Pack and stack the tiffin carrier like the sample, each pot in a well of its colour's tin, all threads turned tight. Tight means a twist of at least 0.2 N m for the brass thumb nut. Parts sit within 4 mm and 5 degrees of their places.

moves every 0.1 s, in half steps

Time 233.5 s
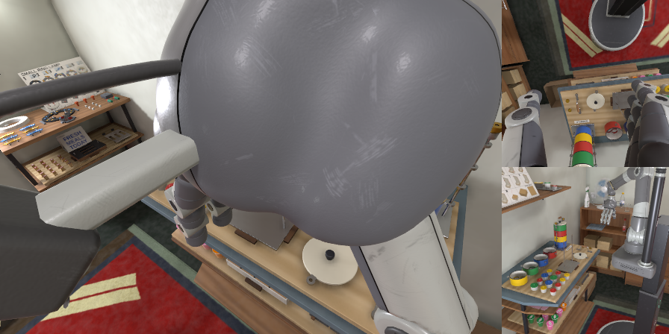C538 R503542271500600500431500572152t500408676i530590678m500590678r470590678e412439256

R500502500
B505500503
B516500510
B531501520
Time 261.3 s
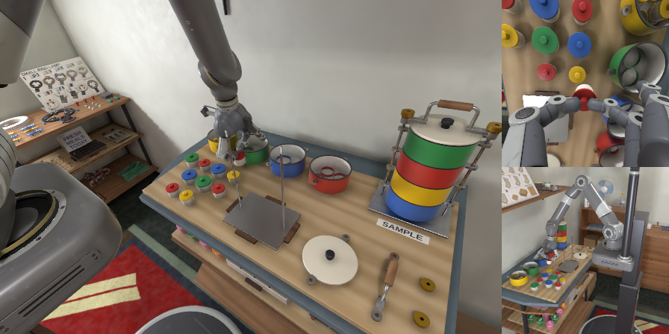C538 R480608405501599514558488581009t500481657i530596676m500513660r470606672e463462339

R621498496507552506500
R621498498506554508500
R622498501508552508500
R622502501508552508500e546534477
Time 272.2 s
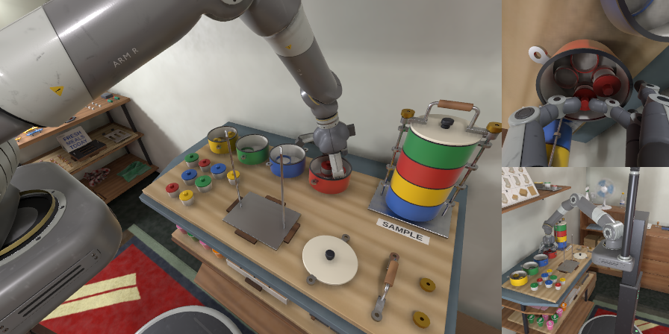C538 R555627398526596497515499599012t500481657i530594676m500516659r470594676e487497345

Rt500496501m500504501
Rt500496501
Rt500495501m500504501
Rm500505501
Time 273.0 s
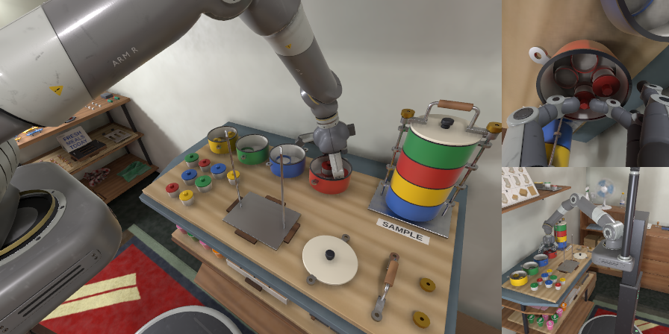C538 R555627398526596497516499599014t500479657i530598675m500517658r470598674e487496345

hold
Rm500507503
Rt500494503
hold
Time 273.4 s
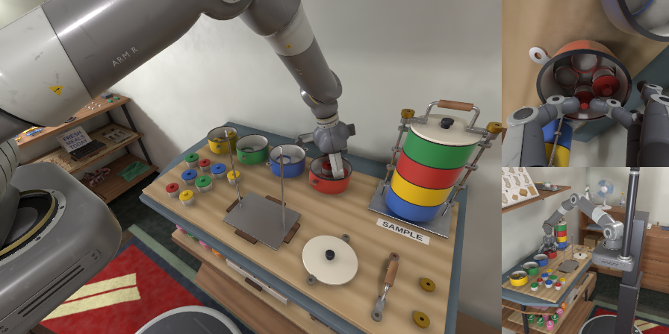C538 R555627398526596497516499599015t500479657i530598675m500517659r470598674e487496345

R500502500m500507503
R496484499501502502500
R486464498503506503500t500493502i500504498m500509503r500504499
R449462496508522502500t500497500i500514492m500504501r500515492
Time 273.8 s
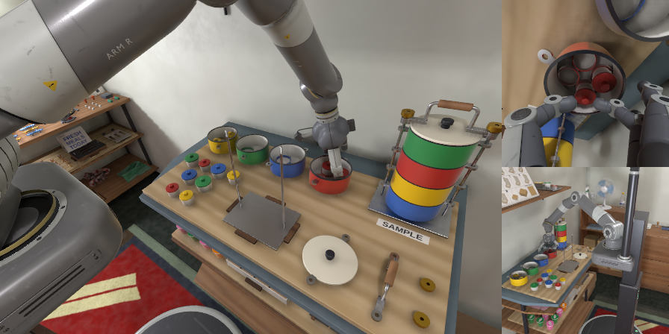C538 R552621397525597498520497598028t500473660i530600674m500524662r470601673e486493343

R407474497511540505500t500502499i500516490m500499499r500518489
R387484496510548507500t500504498i500516489m500496498r500518488
R384488493508548508500i500513491r500513491
R385490489508544508500i500509493r500509493
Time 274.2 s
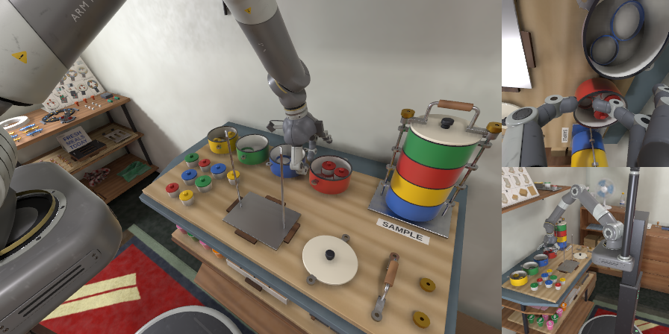C538 R527617396520598498553491584022t500476658i530619661m500522660r470621660e476478345

R384492491508540508500i500507495
R384498491506538510500i500504497
R384502491506538510500
R384504491506538510500r500501499
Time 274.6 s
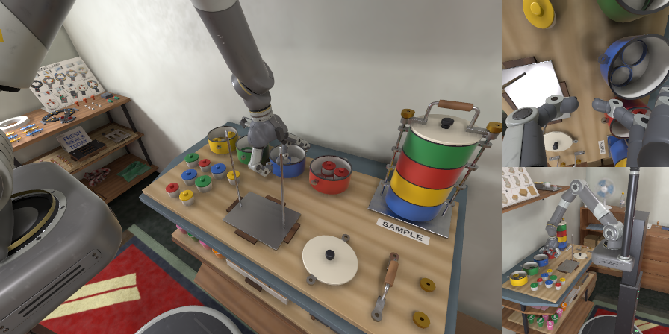C538 R501616394514599499577490564021t500477658i530625657m500521660r470624658e464468348

R385504489506540510500
R385506489504540509500
R385508487504538509500
R386508485502536509500
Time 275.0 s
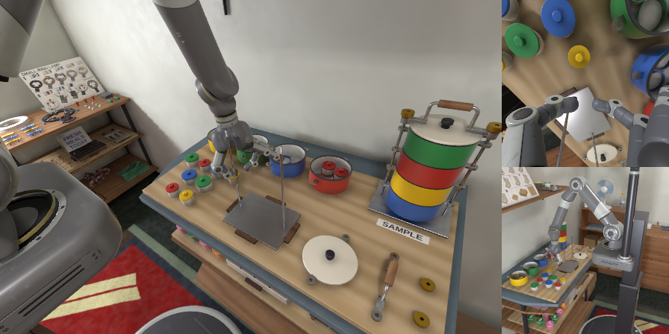C538 R475617392507600500593494537021t500477658i530624657m500521660r470625657e452462351

R384508482502532509500
R386508483502528507500
R385508480500526506500
R387508481500524506500
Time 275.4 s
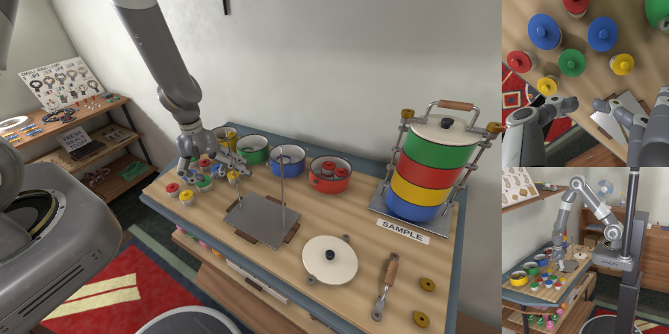C538 R449619389503600500599498516021t500477658i530624657m500521660r470625657e439459355

R393508481501522504500
R415506485499518504500
R441504490499512504500
R469504493
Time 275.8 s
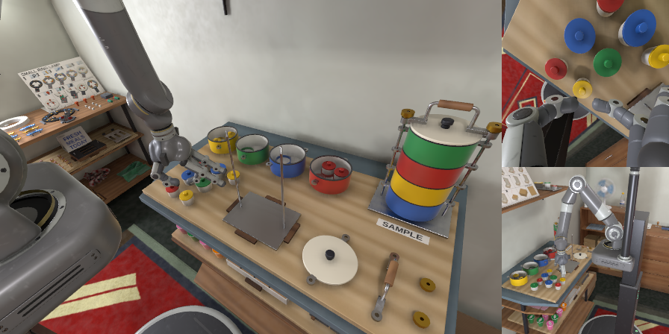C538 R432619386500600500600500503021t500477658i530624657m500521660r470625657e428457358

hold
hold
hold
R502502501500502500500
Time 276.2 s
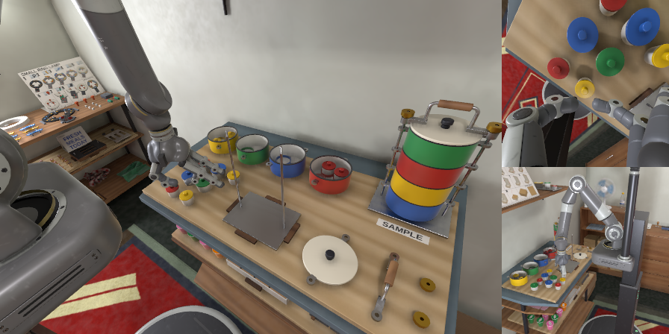C538 R432619386500600500600500503021t500477658i530624657m500521660r470625657e427457358

R500504500
R500524500
R500546500
R500552500
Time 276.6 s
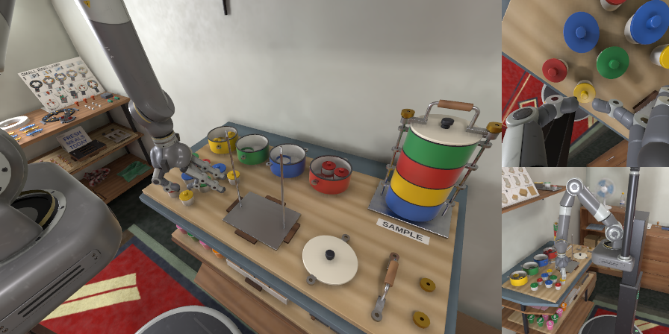C538 R432626386500600499600500502021t500477658i530624657m500521660r470625657e428461362

R500544500t500503500m500497500
R500528500t500505500m500495500
R500514500m500495500
Rt500504500m500495500
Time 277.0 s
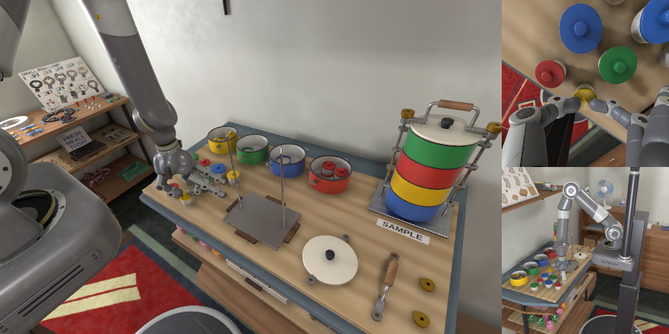C538 R432630386500600500600500503013t500481657i530624657m500517659r470625657e428466367

Rt500498501m500496501
Rt500498500m500500501
Rt500500499i500499501m500498499r500498502
Rt500503498i500495504m500496497r500493506
R500500500t500505498i500491507m500494497
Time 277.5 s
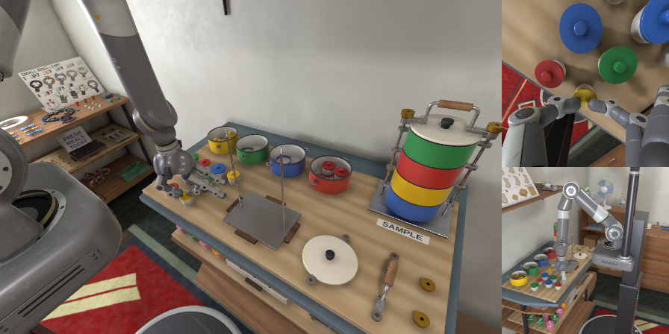C538 R432631386500600500600500503011t500480657i530623659m500515659r470623659e428466367

R499490502500498500500i500492507r500492506
R500470515498494499500t500505499i500492506m500493498r500492506
R500452531497490497500i500492506m500493497r500492506e494462461
R505440555495484496500i500492505r500492505e495464459
